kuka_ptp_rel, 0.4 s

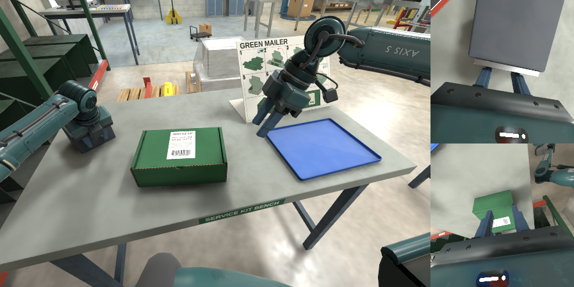R joints 112 62 -103 107 -64 73 -37, 446 -216 974, 7 41 -91, -98 18 0, 40. L joints 71 23 -64 58 44 -84 65, 671 247 839, 36 22 -91, 57 -82 2, 41. Torso joints 313. Base. Camera 110 -21 1248, 73 -18 -66, -24 -97 0

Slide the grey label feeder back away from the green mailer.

R: PTP_REL {A1 -0.02, A2 0.03, A3 0.00, A4 -0.02, A5 0.01, A6 0.00, A7 -0.05}
L: PTP_REL {A1 1.11, A2 -0.48, A3 0.27, A4 -9.11, A5 0.03, A6 10.47, A7 -13.19}
